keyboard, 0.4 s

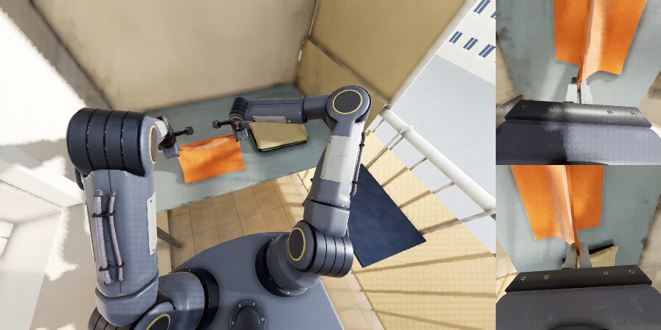R -51 597 570, -13 92 38, -29 -40 87, 4. L -308 598 485, -13 92 38, 28 40 -87, 4. Base. Camera 1541, 0 83 56, 100 0 0

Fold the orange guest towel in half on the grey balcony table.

R> a1 f7 w4 x4 L> a2 f6 w4 x3
